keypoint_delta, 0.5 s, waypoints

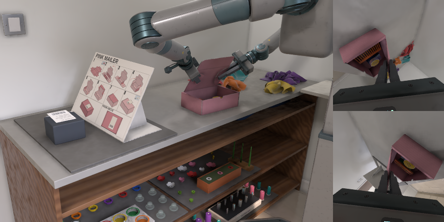R 278 398 1587, -86 45 -26, 49 55 -67, 8. L 153 396 1498, 36 61 71, -46 -55 70, 9. Base. Camera 1381, 1 35 94, 100 -2 0

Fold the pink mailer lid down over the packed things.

R524544465486462520471465540 L528552458479445533467454551 B500500500
